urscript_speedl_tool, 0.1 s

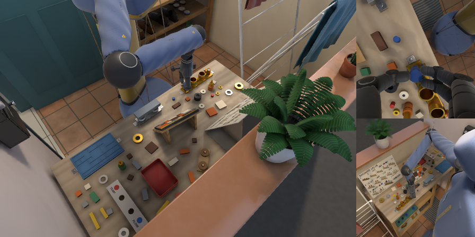R 47 957 864, 0 100 0, -18 0 98, 21, tips 0 -23 158, 15 18 160, -15 22 161. Base. Camera 1009, 0 84 55, 100 -1 0

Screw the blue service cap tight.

speedl(in_tool([-0.002, 0.002, -0.004, -0.02, -0.01, 1.80]), a=5)
rq_move(244)
set_thumb([0.000, 0.000, 0.000])
set_index([0.000, 0.000, 0.000])
set_middle([0.000, 0.000, 0.000])
set_base([0.000, 0.000, 0.00])
